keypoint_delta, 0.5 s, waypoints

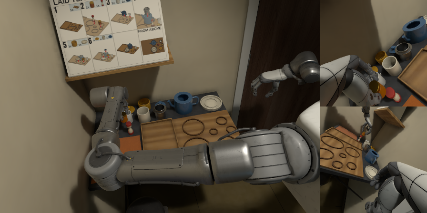R 423 742 852, -17 98 5, -94 -18 29, 40, tips 14 23 134, 25 79 135, 6 79 135, -11 79 131. L -261 736 776, -1 100 0, -13 0 -99, 28, tips 15 -28 134, 26 -71 135, 6 -73 135, -11 -46 60. Base. Camera 1744, -7 67 74, 99 11 0

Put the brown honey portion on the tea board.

R492495503506501498497500498t500499500i500500500m500500500r500501500 L699506483489501519515501478t500490498i499504499m500505498r500500500 B500500500
